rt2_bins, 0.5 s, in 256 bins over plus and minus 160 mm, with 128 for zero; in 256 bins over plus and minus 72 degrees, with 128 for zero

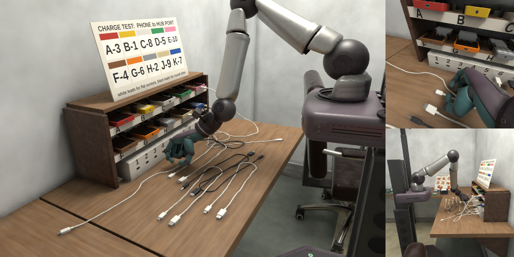R 518 208 28, 9 49 -87, 98 -18 0, 9, tips 17 30 106, 18 64 108, 7 44 74, -10 41 66, -21 39 60. Base. Camera 111 922 479, 40 -84 -37, -91 -41 -5

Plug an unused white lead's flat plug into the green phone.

0 128 136 123 128 128 137 229 128 127 128 128 128 128 128 128 128 128 128 128 128 128 128 128 128 128
